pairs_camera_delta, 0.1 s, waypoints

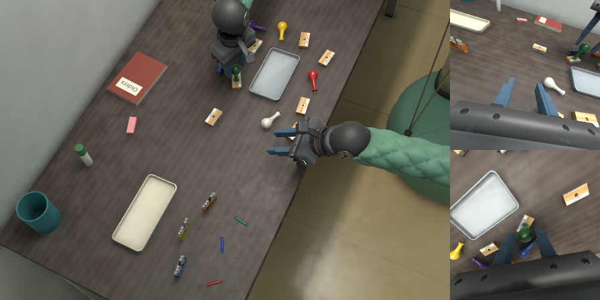R 27 -219 1432, 7 46 89, -74 62 -26, 40. L 126 -19 1342, -74 0 68, 37 -84 41, 41. Camera 2022, -8 -46 -88

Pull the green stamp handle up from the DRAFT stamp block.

R: position x=+1 y=+2 z=+4 rotation rx=-0.1 ry=+0.0 rz=+0.0 | L: position x=+0 y=+0 z=+1
